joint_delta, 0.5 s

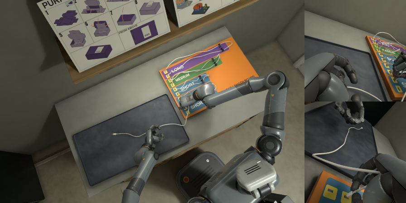R joints 87 74 -114 119 85 -10 -3, 520 -134 42, 5 7 -100, 45 89 9, 0, tips 16 36 108, 24 51 110, 6 45 63, -14 43 56. L joints 80 78 -108 124 123 2 36, 485 80 81, -23 -82 -53, -97 15 20, 10, tips 17 -28 107, 26 -65 108, 6 -44 75, -13 -40 67. Torso joints 650. Base. Camera 286 218 1508, 25 -14 -96, -63 -77 -5

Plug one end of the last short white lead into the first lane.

R499512502511478501521500t502510496i499490494m500500500r500500500 L499500502499499499501499t500500500i500500500m500500500r500500500
